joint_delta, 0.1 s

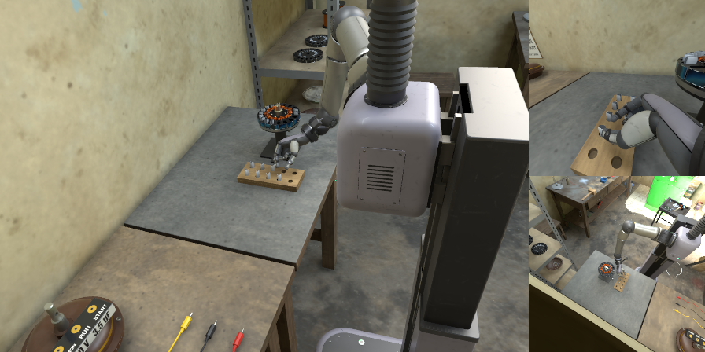R joints 131 64 -29 103 -110 53 72, 346 -312 858, 11 78 -61, 99 -13 0, 8, tips 13 25 104, 13 54 105, 6 36 62, -8 33 56. Torso joints 816. Base. Camera 27 625 1586, 30 -73 -61, -95 -30 -11

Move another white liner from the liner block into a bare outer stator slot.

R485512526502504482490501t500500500i500500500m500501500r500500500 B500500500
